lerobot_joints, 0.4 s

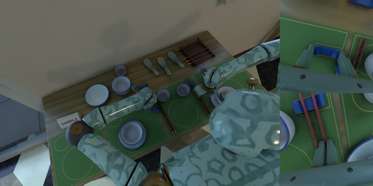R joints 129 47 -120 136 109 -83 113, 424 -184 17, 6 0 -100, -3 -100 0, 5. L joints 115 37 -105 123 -134 93 61, 507 130 17, 24 0 -97, 0 -100 0, 52. Torso joints 135. Base. Camera 212 209 784, 44 -10 -89, -40 -91 -9
{"right_j1.pos": 129.4, "right_j2.pos": 46.7, "right_j3.pos": -119.8, "right_j4.pos": 136.1, "right_j5.pos": 108.6, "right_j6.pos": -82.6, "right_j7.pos": 112.7, "right_grip.pos": 5, "left_j1.pos": 115.5, "left_j2.pos": 37.3, "left_j3.pos": -104.6, "left_j4.pos": 123.3, "left_j5.pos": -134.4, "left_j6.pos": 92.8, "left_j7.pos": 60.9, "left_grip.pos": 48, "t1.pos": 135.3, "forward.pos": 0.0, "left.pos": 0.0, "turn_left.pos": 0.0}

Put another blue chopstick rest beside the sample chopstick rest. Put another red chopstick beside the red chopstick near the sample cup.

{"right_j1.pos": 129.3, "right_j2.pos": 46.8, "right_j3.pos": -119.8, "right_j4.pos": 136.0, "right_j5.pos": 108.6, "right_j6.pos": -82.6, "right_j7.pos": 112.3, "right_grip.pos": 0, "left_j1.pos": 116.5, "left_j2.pos": 37.5, "left_j3.pos": -105.9, "left_j4.pos": 127.6, "left_j5.pos": -141.1, "left_j6.pos": 93.7, "left_j7.pos": 65.7, "left_grip.pos": 39, "t1.pos": 135.2, "forward.pos": -0.2, "left.pos": 0.0, "turn_left.pos": 0.0}
